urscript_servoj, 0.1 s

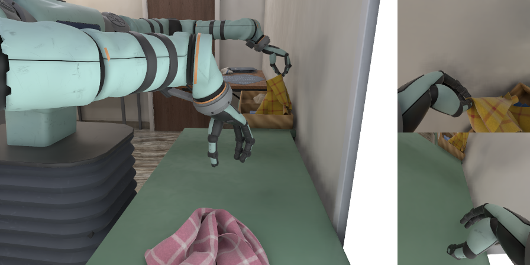R joints 64 68 -58 122 86 -67 43, 460 -146 89, -4 -4 -100, 70 71 -6, 46, tips 13 10 104, 18 69 105, 3 69 105. L joints 60 86 -50 80 97 -50 26, 615 480 177, 17 -1 -99, -99 1 -17, 0, tips 13 -35 102, 17 -46 104, 3 -46 103. Torso joints 223. Base. Camera 489 -668 297, -15 95 -29, 99 15 -1
servoj([1.1108, 1.1830, -1.0111, 2.1265, 1.4944, -1.1745, 0.7575]) # right
rq_move(110) # right
set_thumb([0.013, 0.010, 0.104]) # right
set_index([0.018, 0.069, 0.105]) # right
set_middle([0.003, 0.069, 0.105]) # right
servoj([1.0522, 1.4976, -0.8674, 1.4007, 1.6948, -0.8733, 0.4581]) # left
rq_move(255) # left
set_thumb([0.013, -0.035, 0.102]) # left
set_index([0.017, -0.046, 0.104]) # left
set_middle([0.003, -0.046, 0.103]) # left
set_torso([0.223])
set_base([0.000, 0.000, 0.0000])

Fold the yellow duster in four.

set_thumb([0.013, 0.011, 0.104]) # right
set_index([0.018, 0.068, 0.105]) # right
servoj([1.0308, 1.4825, -0.8727, 1.3972, 1.6625, -0.8407, 0.4612]) # left
set_thumb([0.014, -0.040, 0.100]) # left
set_index([0.017, -0.041, 0.102]) # left
